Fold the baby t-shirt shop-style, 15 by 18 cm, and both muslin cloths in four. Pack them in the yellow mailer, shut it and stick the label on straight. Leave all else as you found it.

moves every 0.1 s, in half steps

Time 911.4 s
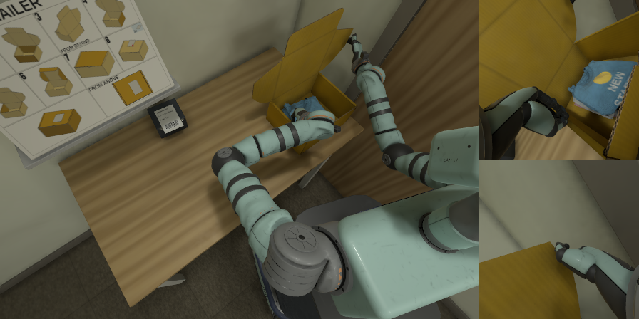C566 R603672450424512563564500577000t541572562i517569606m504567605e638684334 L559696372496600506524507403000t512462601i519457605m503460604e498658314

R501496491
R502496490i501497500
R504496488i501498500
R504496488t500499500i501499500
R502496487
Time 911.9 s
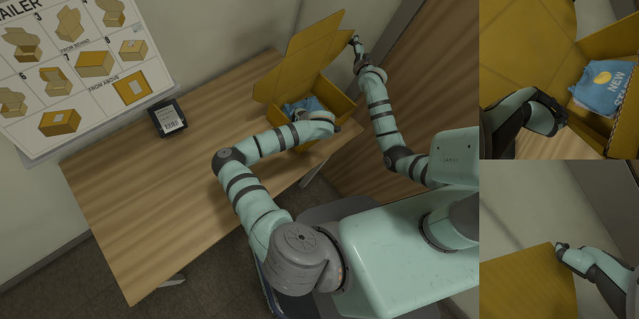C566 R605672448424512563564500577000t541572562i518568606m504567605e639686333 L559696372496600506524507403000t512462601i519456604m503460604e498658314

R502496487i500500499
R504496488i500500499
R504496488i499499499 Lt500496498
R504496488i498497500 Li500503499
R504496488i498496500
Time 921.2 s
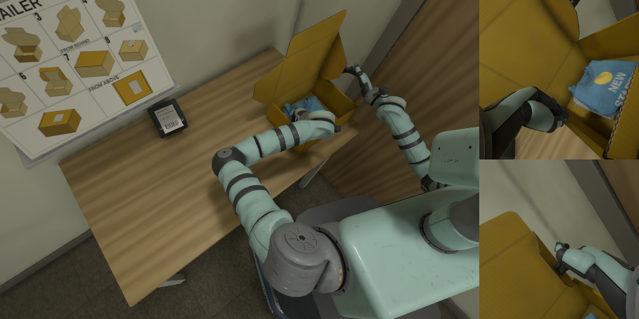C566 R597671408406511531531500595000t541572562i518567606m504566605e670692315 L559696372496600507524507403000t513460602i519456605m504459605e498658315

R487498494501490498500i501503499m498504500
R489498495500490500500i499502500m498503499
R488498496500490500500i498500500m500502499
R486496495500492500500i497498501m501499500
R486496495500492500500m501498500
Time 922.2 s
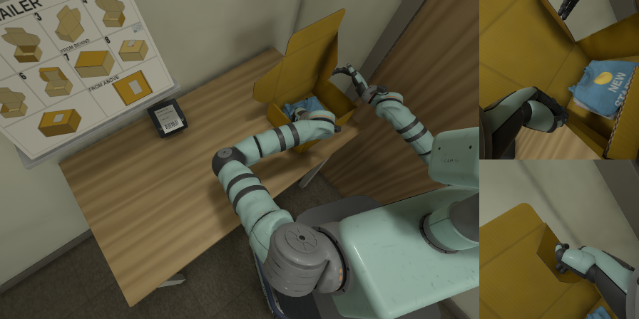C566 R591671406402511515515500599000t541572562i517566606m504568605e678684323 L559696372496600507524507403000t513459602i519456605m504459605e498658315

R487498498499492497500i502500500
R486496500501492498500i502503499
R486496500500492500500
R487498501500494500500i500503499
R486498500500494500500i499501500
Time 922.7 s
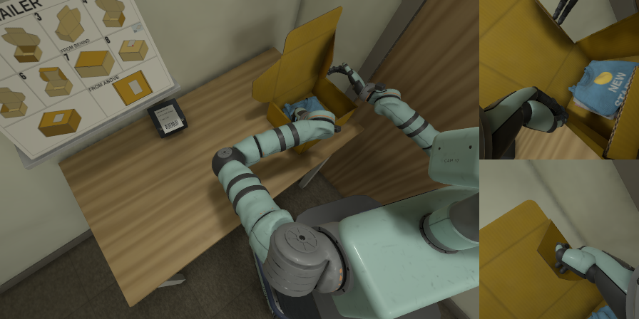C566 R588671406401512508508500600000t541572562i519569605m504568605e680679327 L559696372496600507524507403000t513459602i519456605m504459605e498658315

R487498501500494500500i498499500
R486496503500494500500i498497501
R487498501500494500500i498497501
Ri498497501
R496498499i499497500
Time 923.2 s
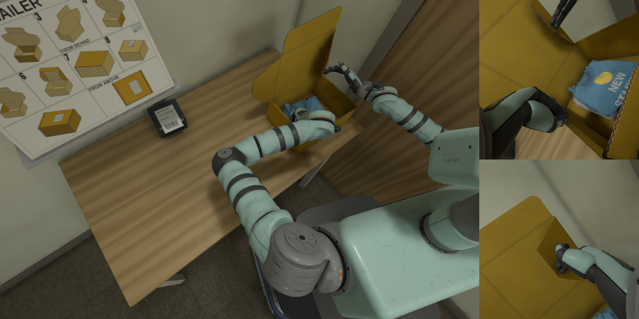C566 R586671407401511503504500600000t541573562i517567606m504568605e681675331 L559696372496600507524507403000t513459602i519456605m504459605e498658315

Ri500499499
Ri502502499
hold
Ri502504500
Ri502503500
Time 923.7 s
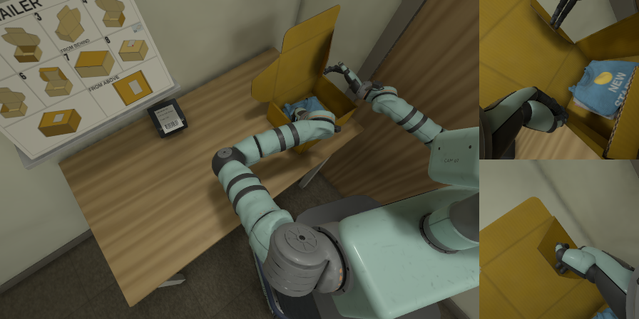C566 R586671407401511503503500600000t541573562i518568605m504568605e680675331 L559696372496600507524507403000t513459602i519456605m504459605e498658315

hold
Ri501500501
Ri500497501
Ri498497501
Rt500499500i498495500
Ri498496499
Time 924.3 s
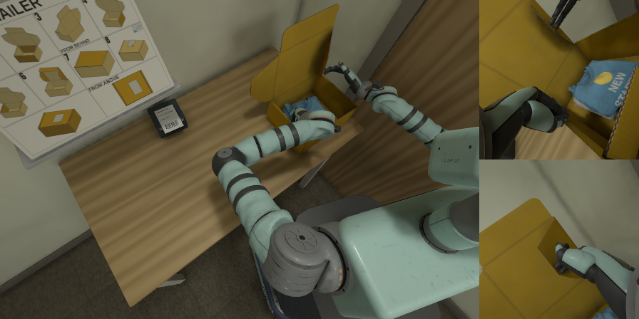C566 R586671407401511503504500600000t541573562i518568606m504568605e680675331 L559696372496600507524507403000t513459602i519456605m504459605e498658315

R495498497i498499499
Ri499502499
Ri500504500
Ri501505500
Ri503505500
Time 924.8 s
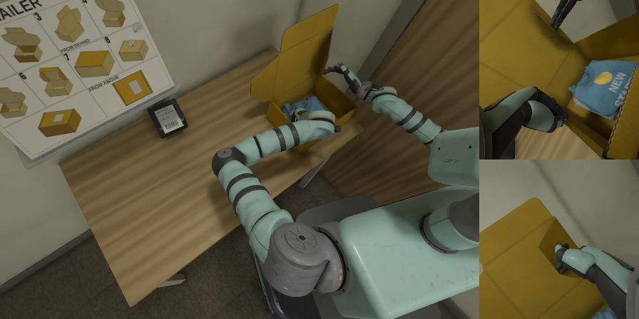C566 R585671407401511503503500600000t541572562i516567605m504568605e680675331 L559696372496600507524507403000t513459602i519456605m504459605e498658315

hold
Ri502502501
R499496497i501498501
R505496496501502498500i500497501
R512496494501504498500i498495500
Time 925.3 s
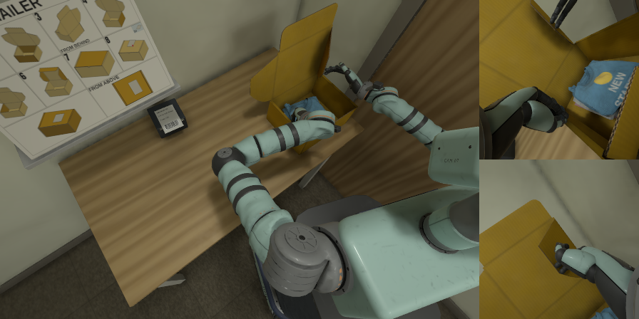C566 R587671406401512505505500600000t540572562i519569606m504568605e681676331 L559696372496600507524507403000t513459602i519456605m504459605e498658315

R518496491500508500500i498494500
R523496492500510500500t500501500i498496499
R523498494500510500500i498499499
R524496497500512500500i499502499
R524496500500512500500i500503500m499501501e499514480
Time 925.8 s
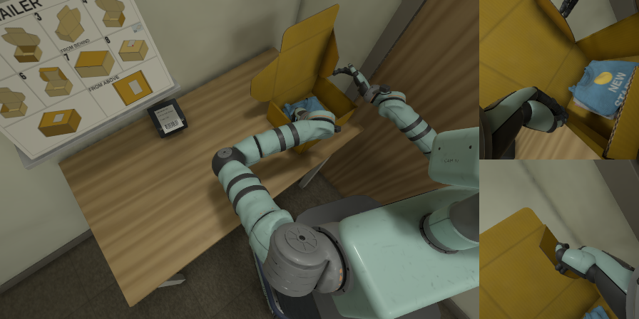C566 R594671406402512514515500599000t540572562i516566605m504567605e680682323 L559696372496600507524507403000t513459602i519456605m504459605e498658315

R522498503500512500500i501502500e499510484
R521498505500510500500i502502501m499501501e493514485
R521496505500510500500i502502501e491516484
R520498506500512500500
R519498508501512498500i501502500m501500500
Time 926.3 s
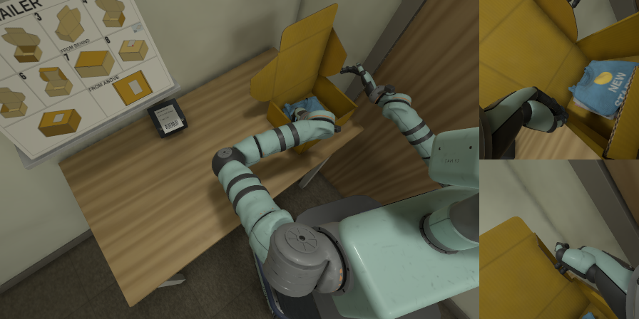C566 R600671408404512524524500597000t541573562i518567606m503568606e679686318 L559696372496600507524507403000t513459602i519456605m504459605e498658315

R515498506500508500500i500502499
R509498504500506500500i499503499
Ri498501499m500500499 Lt501496498i499507497
R498496499i499499500
R498496499 Lt501495498i498507497
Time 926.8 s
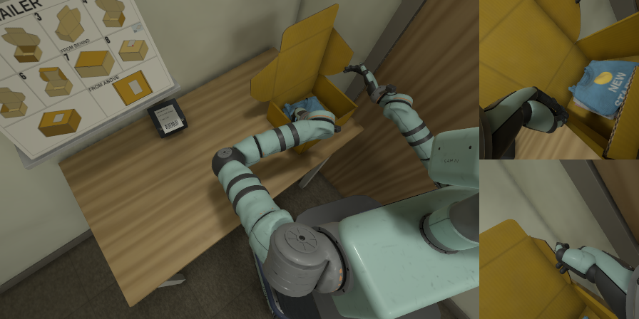C566 R602671409405512528529500596000t541573562i517569605m503568605e678687317 L559696372496600507524507403000t513460602i519456605m504459605e498658315

hold
hold
R501496484499500497500
R504498469498500496500
R507498461498500492500
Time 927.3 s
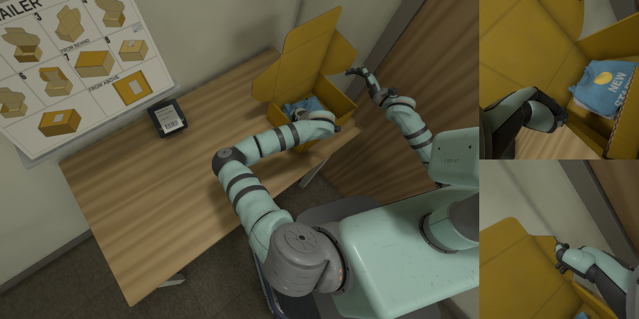C566 R603671406405514528529500596000t541573562i517568605m503568605e679688314 L559696372496600507524507403000t513460602i518455605m504459605e498658315

R509498460501500488500
R507500469506498487500t500499500
R508502479510496485500
R509502484514496483500
R507502486515496481500
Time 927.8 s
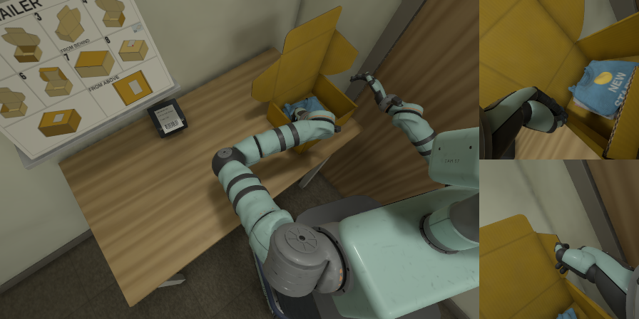C566 R607672399407524528527489596000t540572562i517568605m503568605e685687309 L559696372496600507524507403000t513459602i518455605m504459605e498658315

R505504489514496483500
R508504491514496483500
R509506494513496482500
R508506496513496482500
R510506500514496483500
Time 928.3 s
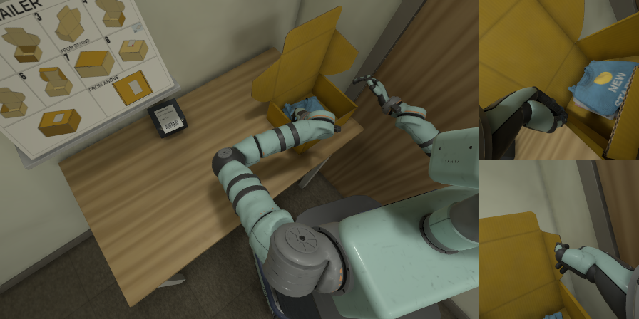C566 R610675397412537529519471594000t540572562i517568605m503568605e690683308 L559696372496600507524507403000t513459602i518455605m504459605e498658315

R512508501514496483500
R509506501510496485500
R505504503507498490500t500501500
hold
R500498500501500498500
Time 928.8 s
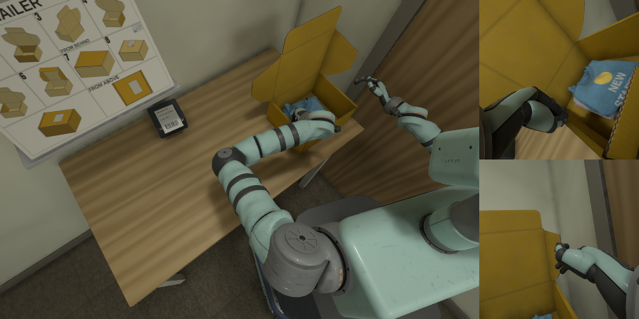C566 R612677398415542530514462592000t541572562i517568605m503568605e694680309 L559696372496600507524507403000t513459602i518455605m504459605e498658315

hold
hold
hold
R495490497504500498500
R492482494509500494500
R489472495511500491500
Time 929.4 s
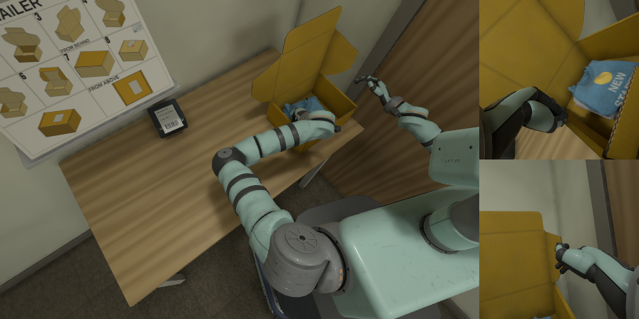C566 R611676398416543532513459590000t540573562i517568605m503568605e693680309 L559696372496600507524507403000t513459602i518455605m504459605e498658315

R487466494514500488500
R485464494516500487500
R485464494515498489500
R483466496515498489500
R482466497516500487500
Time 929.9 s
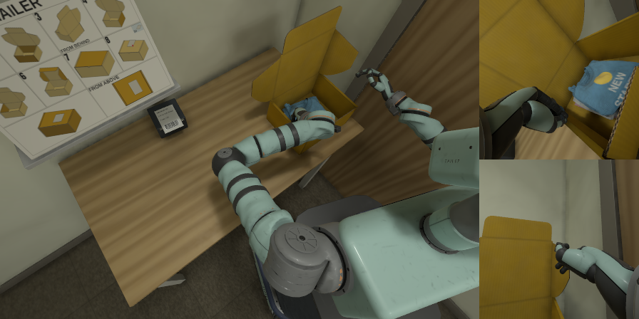C566 R608667397420547538507445583000t540573562i517568605m503568605e692680312 L559696372496600507524507403000t513459602i518455605m504459605e498658315

R482466497516500487500
R482464497516500487500e497490522
R481464499515500489500
R480466501515500489500
R480468501516500487500
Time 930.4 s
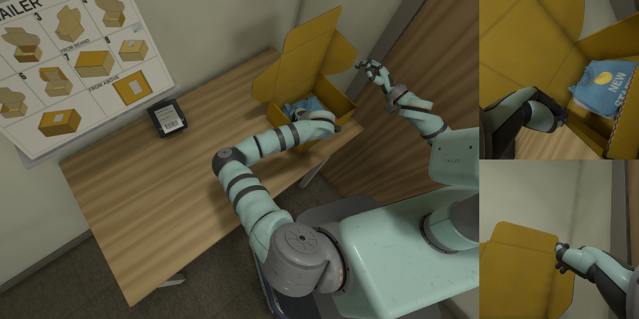C566 R604658397426550546500433574000t540573562i517568605m503568605e690678318 L559696372496600507524507403000t513459602i518455605m504459605e498658315

R478468500516500487500
R480468501516500487500t500499500
R480466501515498489500
R479468502515498489500
R479468502516500487500
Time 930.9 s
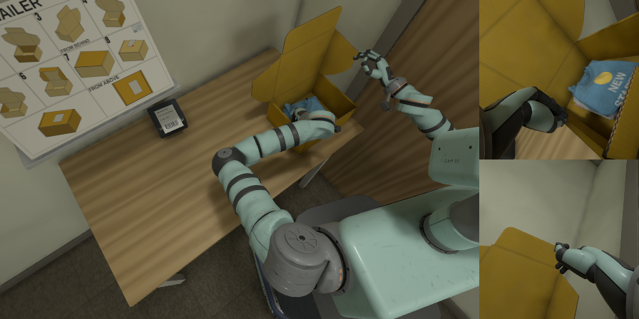C566 R599650398432550553491423563000t540572562i517568605m503568605e688676324 L559696372496600507524507403000t513459602i518455605m504459605e498658315

R478466504516500487500
R475466505515500489500
R473466508515500489500
R472464509516500487500
R469464510516500487500
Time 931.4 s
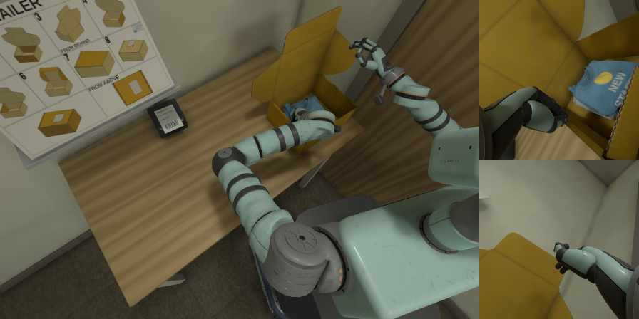C566 R592641400438549561482415550000t541572562i517568605m503568605e683672333 L559696372496600507524507403000t513459602i518455605m504459605e498658315

R468462512516498487500
R466464513516498487500
R467466516515500489500e479470537
R467468519515500489500
R466472520516500487500t500501500
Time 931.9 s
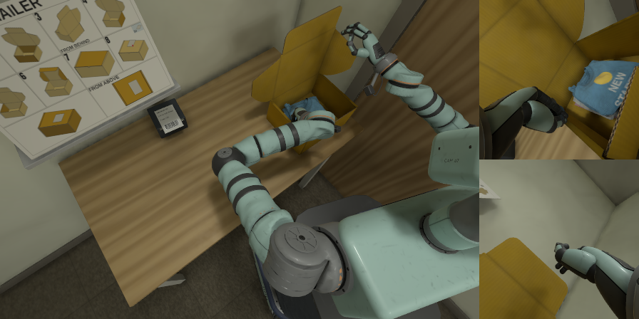C566 R584632405443546568472411536000t540572562i517568605m503568605e677664343 L559696372496600507524507403000t513459602i518455605m504459605e498658315

R465476522516500487500
R467478523515500489500
R468482524512500489500
R469488527511500491500
R466490535
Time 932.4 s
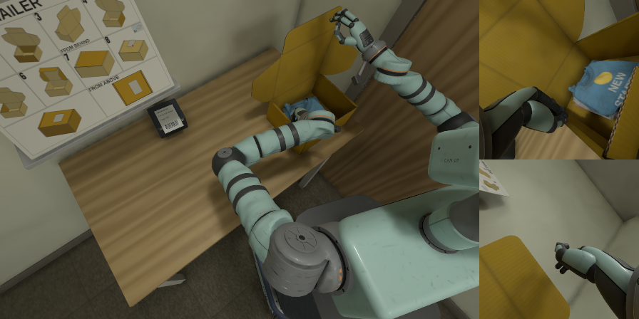C566 R575627413448542574463410524000t540572562i517568605m503568605e669659349 L559696372496600507524507403000t513459602i518455605m504459605e498658315

R463490540
R464490541
R467494538
R476502527
R486512517
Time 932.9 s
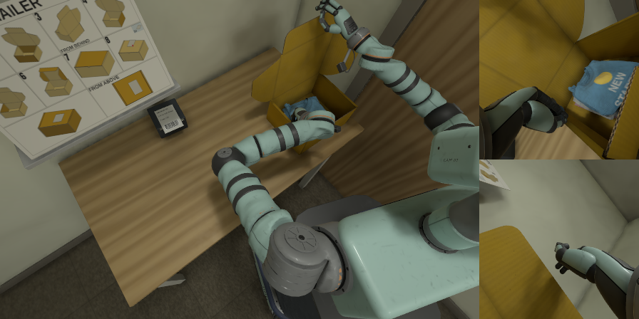C566 R566627423448542574462410524000t540573562i517568605m503568605e659656354 L559696372496600507524507403000t513460602i518455605m504459605e498658315

R492520509
R496524502
R498516499
hold
hold
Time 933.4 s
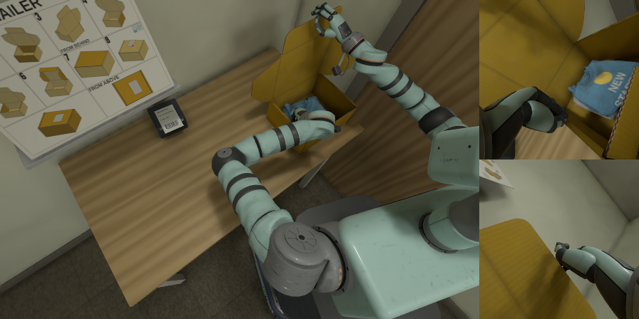C566 R565632424448542574462410524000t540573562i517568605m503568605e657660353 L559696372496600507524507403000t513459602i518455605m504459605e498658315

hold
R499498497
R501500496
R503500492
R504502491t500499500
R504502491
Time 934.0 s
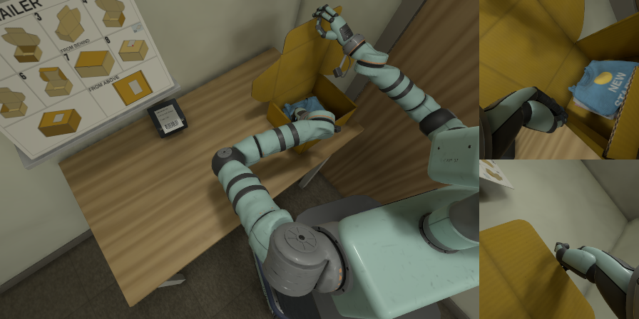C566 R566632423448542574462410524000t540572562i517568605m503568605e658660352 L559696372496600507524507403000t513459602i518455605m504459605e498658315

R505502489498498499500
R505502489
R504502491
R504502491
R504502491i501498501
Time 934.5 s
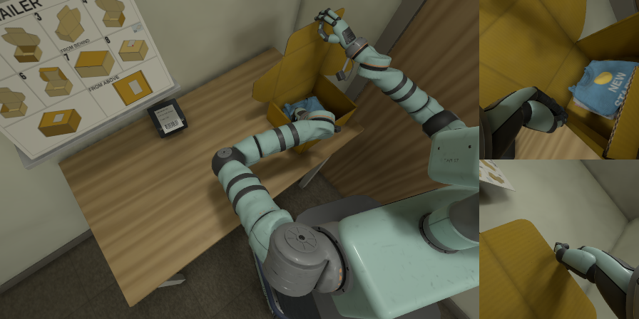C566 R568634421447542574462411524000t541571562i517569605m503568605e661661351 L559696372496600507524507403000t513459602i518455605m504459605e498658314

R504502491
R505502489
R505502489i501495500
R504504491i500494500
R501504491
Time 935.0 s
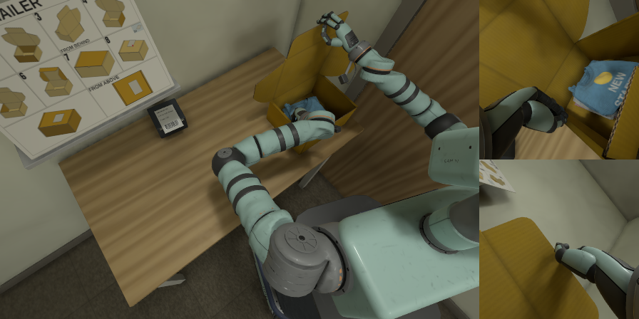C566 R570634418447542574462411524000t540572562i519569606m503568605e663663350 L559696372496600507524507403000t513459602i518455606m504459605e498658314

R501504491
R504504491t500501500
R504504491i500496500
R504504491i500496500
R504504491i500496500e509500497
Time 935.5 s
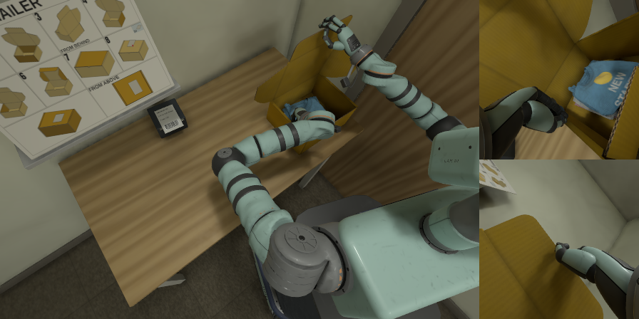C566 R571636416447542573462411524000t540572562i518567606m503568605e665664348 L559696372496600507524507403000t513459602i518455606m504459605e498658314

R503506492
R503506492
R504506491
R503508492
R502508494i500497500
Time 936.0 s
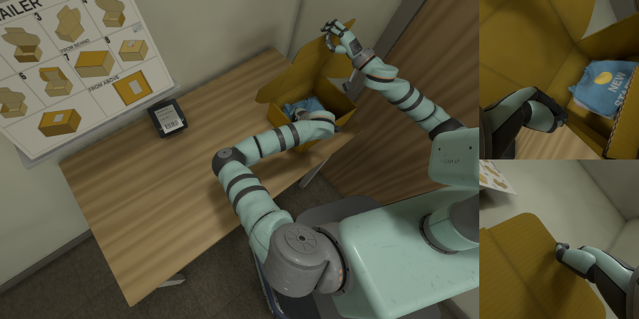C566 R573637414447542574462411524000t540572562i518567606m503568605e667665347 L559696372496600507524507403000t513459602i518455606m504459605e498658315

R502510494
R502512494
R496496502 L498498499
R494494505
Ri500498500
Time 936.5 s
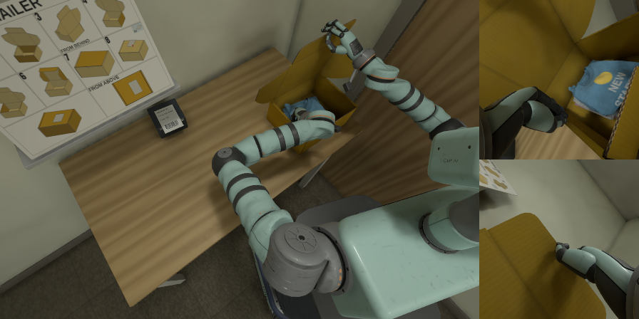C566 R573637413447543573462411524000t540572562i518567606m503568605e668665347 L559696372496600506524507403000t513460602i518455606m504459605e498658315

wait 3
L498500499
L498502499t501502501i500504499m500500499
Ri500498500 L498504499t500503501i500503499
Rt500499500
Ri500497500 L498506499t500499499i500506498m500502499
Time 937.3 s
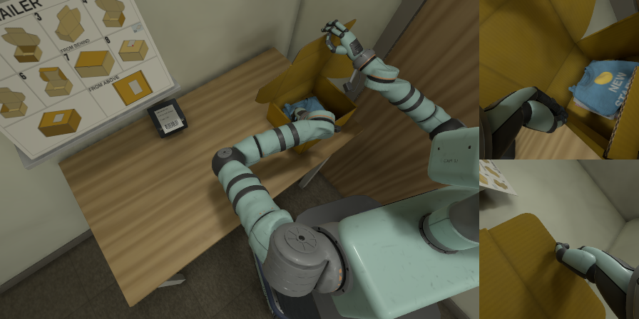C566 R573637413447543573462411524000t540572562i518568606m503568605e668665347 L559696372496600507524507403000t513460602i518454606m504459605e498658315

Lt501496498i500508497m500503499
hold
Lt500497498i499506497
Rt500500499 L498504499i498506498
Lt501496499
hold
Li499507497
hold
R498500499502500501500 Lt501495499
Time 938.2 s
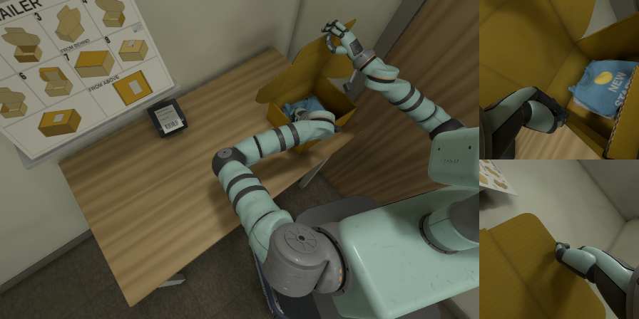C566 R573637413447542573462411524000t540572561i518567606m503568605e668665347 L559696372496600507524507403000t513459602i519456605m503459605e498658315

R499500497505500503500t500500501
R501500496508500506500
R501502496510500507500
R501502496510500507500
R501500496511502505500
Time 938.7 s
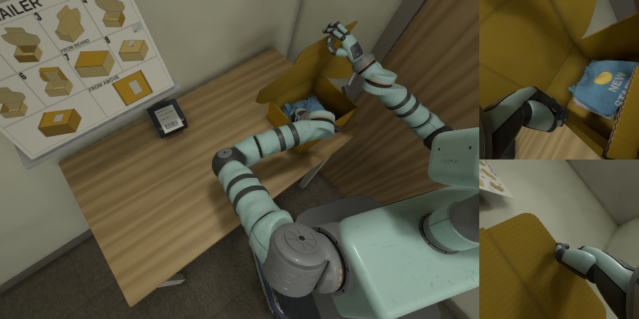C566 R574637412445535576467408518000t540572562i518567606m503568605e665671343 L559696372496600507524507403000t512459602i519455605m503459605e498658315

R501500496511502505500 Li498508497
R502502494510500507500
R502502494511500508500
R502502494513500506500 Lt501496498i499508497
R501502496511500505500 Lt501497498i500507497
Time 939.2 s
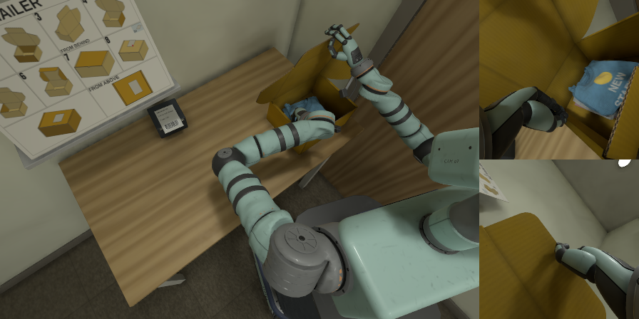C566 R575637411444524579473404509000t540572562i518567606m503568605e661680337 L559696372496600507524507403000t512459602i518455606m503459605e498658315

R501502496510500507500
R502502494511500508500
R503504492511500508500
R503504495511502505500
R503506495511502505500
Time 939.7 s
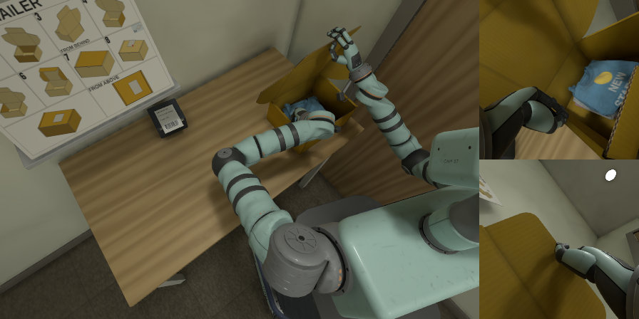C566 R576637410443513581479402500000t540572562i518568606m503568605e654687330 L559696372496600507524507403000t513459602i519456605m503459605e498658315

R502506494508500506500i500498500
R501506496507500505500 Lt501496499i498507498
Li498507497
hold
hold
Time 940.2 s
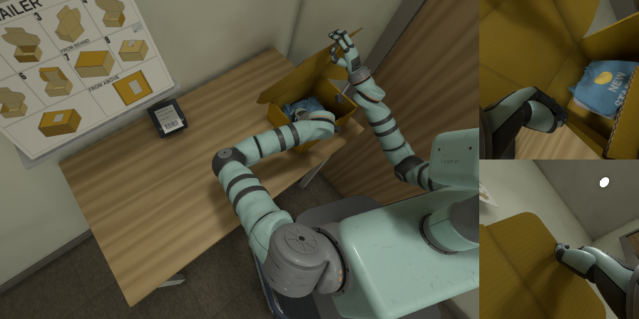C566 R576638409442507581482402496000t540572562i518570605m503568605e649690326 L559696372496600507524507403000t512459602i518455605m503459605e498658315

Ri500498500 Lt501496499
hold
Ri500497500 Li499508497
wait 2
Rt499500499i500498500
R501502498 Lt501496498i499507497
R503502495 Lt501497498
R503502492
R503502492 Li500506498
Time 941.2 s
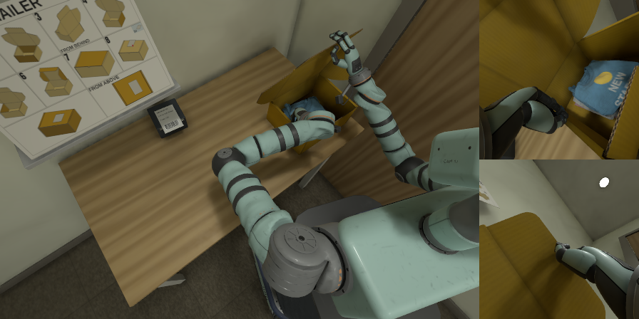C566 R577639408442507581482402496000t539572561i518571605m503568605e650691326 L559696372496600507524507403000t512459602i518455605m503460605e498658315

R506502492
R504504491503500499500 Li499507498
R504504491
R506504492
R506504492 Lt501496499i498507497
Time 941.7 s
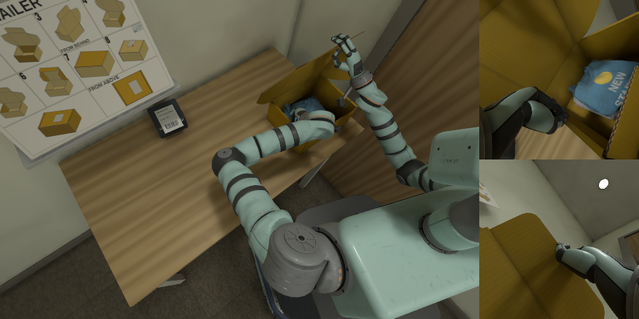C566 R578640406443507582482402495000t539572561i518571605m503568605e651692324 L559696372496600507524507403000t513459601i519456606m503460604e498658315

R504504491t501500501i500498500 Lt501495499
R503504492
R503506495
R503508495
R502508494
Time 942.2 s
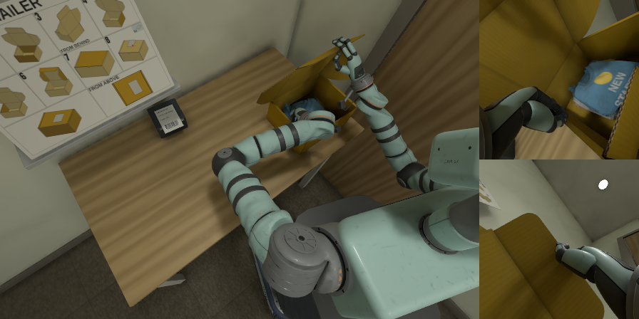C566 R579641405443507582482402495000t540572562i518572605m503568605e651693322 L559696372496600507524507403000t512459602i518455606m503459605e498658315

R501508496i500498500
R498508499
R499508502
R499508502
Lt501497498
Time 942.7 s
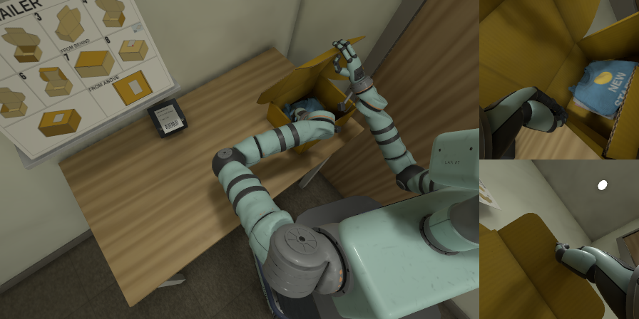C566 R580643404442506581482402495000t540572562i517575604m503568605e651694320 L559696372496600507524508403000t512459602i518455606m503459605e498658315

Ri500497501 Li500507497
hold
R497502501
hold
Li498506498
Lt501496499
Ri500497500 Li498507497
R498504503
R498508503
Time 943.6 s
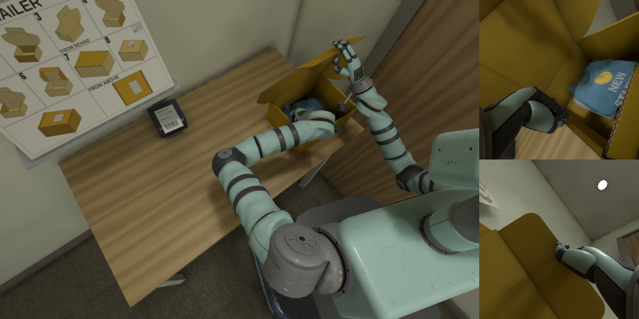C566 R580643405442506581482402495000t540572562i517577604m503568605e651694320 L559696372496600507524507403000t512459602i518456605m503460605e498658315

R495510504
R494514505 Lt501496499
R494518508i501497501
R494518508
R493516507498500499500
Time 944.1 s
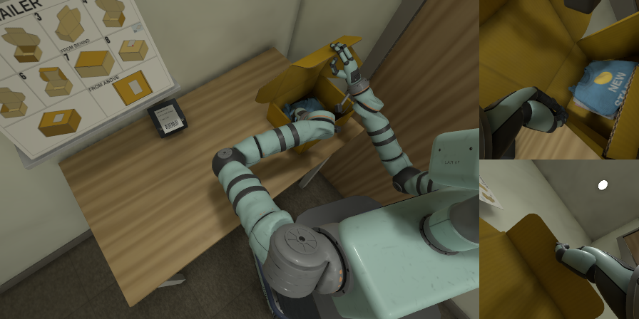C566 R579647406442507581482402495000t540572562i517579604m503568605e648695318 L559696372496600507524507403000t512459602i518456605m503459605e498658315

R493516507497500498500
R494514508
R494514508498500496500i500497500m500499501
R494514505i500498500m500497501
R495512504497500498500
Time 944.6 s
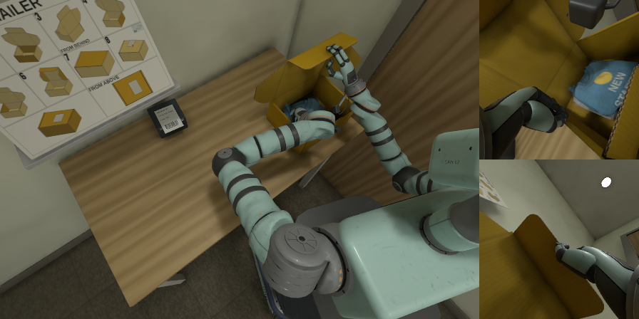C566 R578650407442510581480402497000t540572562i517578604m503571606e648695319 L559696372496600507524507403000t512459602i518456605m503459605e498658315

R495508504m500494499
Rm501494499
Li499507497
Ri500498500m501495500 Lt501497498
Li499506498
Rt500499500 Li499506498
Rm500494499
Rt500500499
Rt500501500 Li499507497
R498502499498502499500 Lt501496499
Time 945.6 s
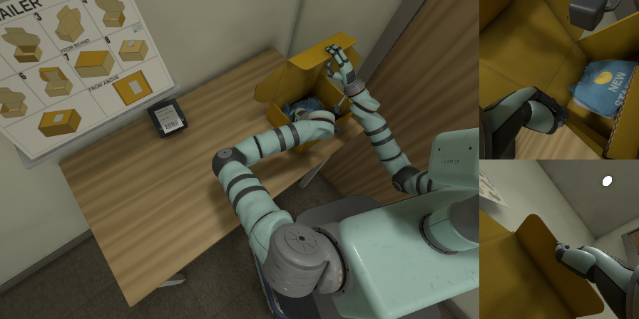C566 R577651408442510581480402498000t540572561i517576604m503572606e648695319 L559696372496600507524507403000t513459601i519456605m503460604e498658315

R498502499497502498500
R497502498493500495500 Lt501495499i498507497
R498504496492500494500
R498506496490502493500t501500500
R497508498490500493500m501495500
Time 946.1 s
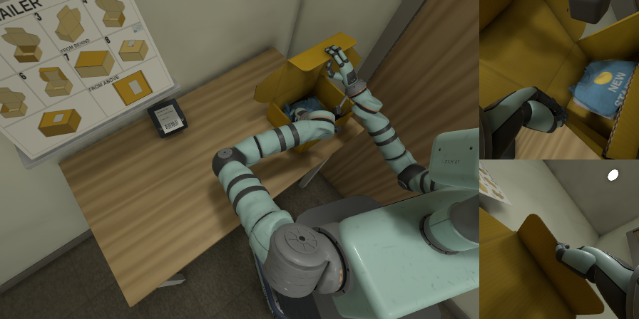C566 R578652407444517581476403504000t540572562i517576604m503573606e653694321 L560696372496600507524507403000t512459602i518456605m503459605e498658315

R497510498489500492500
R498512499489500492500
R497512501490500493500
R496512499490500493500
R496512499489498492500i500497500e533476523
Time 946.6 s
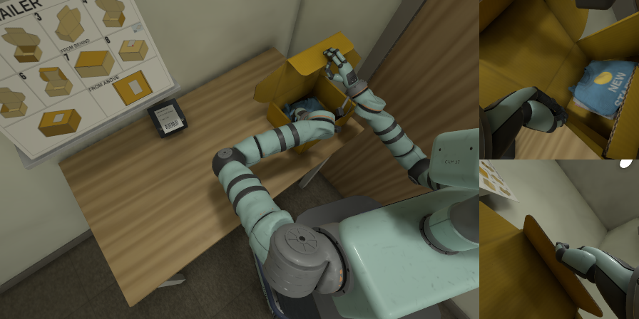C566 R578655406445527579471405513000t541572562i517576604m503573606e661690324 L559696372496600507524507403000t512459602i518456605m503459605e498658315

R496514502489498492500m501495500e533474526
R495516504489500492500e524476522
R492514504489500492500
R494512505490500493500t499500500
R495512504492500494500i500498500
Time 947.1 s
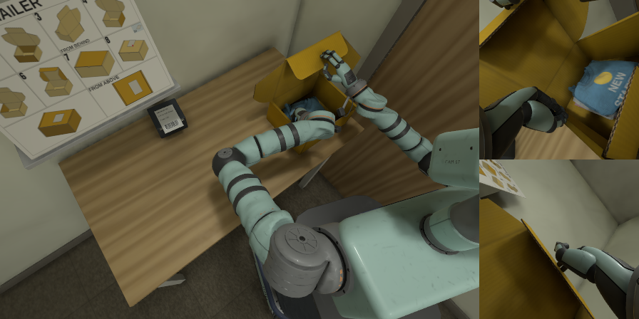C566 R577658407447538576465409521000t541572562i517574604m503575607e667684330 L560696372496600507524507403000t512459602i518456605m503459605e498658315

R495508504m500495500
R496506502498500496500
hold
hold
Ri500498500m501493499
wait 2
